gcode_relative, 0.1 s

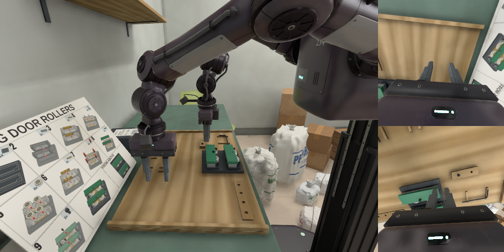R 446 -71 903, 0 0 -100, -14 -99 0, 18. L 586 185 904, 0 0 -100, 100 0 0, 40. Base. Camera 459 624 1221, 7 -93 -36, -100 -7 -4

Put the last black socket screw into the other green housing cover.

T1 G91 G1 X0.8 Y-3.5 Z0.0 A-0.4 B0.2 C8.2 S18.2
